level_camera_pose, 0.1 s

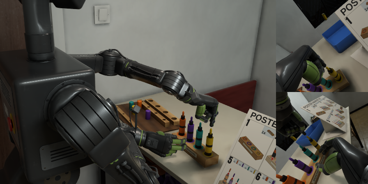R 163 561 969, 77 28 58, 60 0 -80, 33, tips 15 23 124, 24 70 125, 6 71 125, -10 40 66, -22 39 59. L 272 482 951, 26 97 3, -90 25 -36, 0, tips 21 -44 80, 18 -47 124, 6 -44 75, -10 -40 67, -22 -39 60. Base. Camera 1405, 1 36 93, 100 -2 0
R541640492577528558560500420033t500500500i500500500m500500500r500500500l500500500 L568620488526597503410525464000t500500500i500500500m500500500r500500500l500500500 B500500500

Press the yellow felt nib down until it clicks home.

Ri500501500r500500499 L568621488526597502410525464000t500499500
